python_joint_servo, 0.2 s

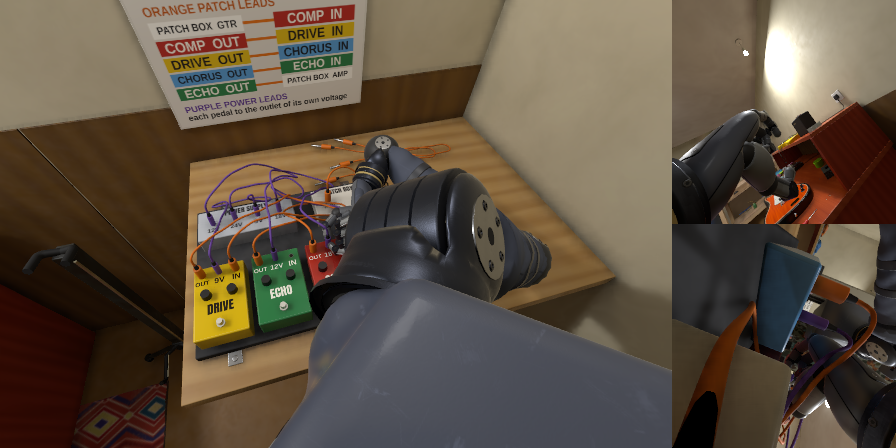R joints -39 34 48 111 127 -112 -164, 228 -348 72, 61 71 -34, -75 66 2, 0, tips 15 37 106, 18 56 109, 7 45 63, -10 44 56, -22 42 51. L joints -1 65 -13 139 153 49 -97, 520 287 229, 87 0 -50, -50 0 -87, 33, tips 15 -13 110, 15 -80 110, 7 -43 74, -10 -40 66, -21 -39 60. Torso joints 655. Base. Head -66 52. Camera 79 -67 540, 25 -56 -79, -91 -41 0
right.servo_j([-0.685, 0.590, 0.839, 1.938, 2.211, -1.947, -2.861])
right.gripper.move(0.000)
right.move_thumb(0.015, 0.037, 0.106)
right.move_index(0.018, 0.056, 0.109)
right.move_middle(0.007, 0.045, 0.063)
right.move_ring(-0.010, 0.044, 0.056)
right.move_little(-0.022, 0.042, 0.051)
left.servo_j([-0.018, 1.132, -0.227, 2.428, 2.667, 0.852, -1.701])
left.gripper.move(0.033)
left.move_thumb(0.015, -0.013, 0.110)
left.move_index(0.015, -0.080, 0.110)
left.move_middle(0.007, -0.043, 0.074)
left.move_ring(-0.010, -0.040, 0.066)
left.move_little(-0.021, -0.039, 0.060)
torso.move(0.655)
base.move(0.000, 0.000, 0.000)
head.move(-1.154, 0.909)

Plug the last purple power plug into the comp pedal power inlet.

right.servo_j([-0.676, 0.588, 0.824, 1.921, 2.196, -1.949, -2.874])
right.move_thumb(0.020, 0.055, 0.095)
right.move_index(0.022, 0.037, 0.095)
left.servo_j([-0.009, 1.130, -0.233, 2.428, 2.672, 0.855, -1.708])
left.gripper.move(0.034)
left.move_index(0.015, -0.081, 0.110)
